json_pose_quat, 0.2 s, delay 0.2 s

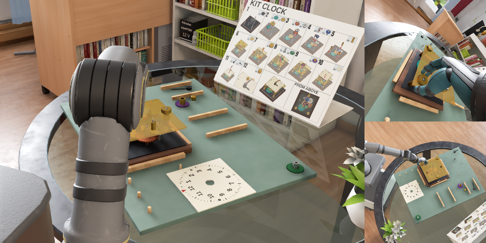R 528 191 96, -1 -2 -100, 84 54 -2, 34, tips 12 16 105, 20 63 105, 6 63 105. Base. Camera -297 -236 649, 83 28 -49, 34 -94 3
{"arm": {"position": [0.528, 0.191, 0.096], "rotation": [0.001, 0.479, 0.878, -0.010], "gripper": 0.034, "thumb": [0.012, 0.016, 0.105], "index": [0.020, 0.063, 0.105], "middle": [0.006, 0.063, 0.105]}, "base": [0.000, 0.000, 0.000]}

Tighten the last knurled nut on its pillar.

{"arm": {"position": [0.529, 0.192, 0.099], "rotation": [0.000, 0.030, 1.000, -0.001], "thumb": [0.013, 0.016, 0.105], "middle": [0.005, 0.063, 0.105]}}
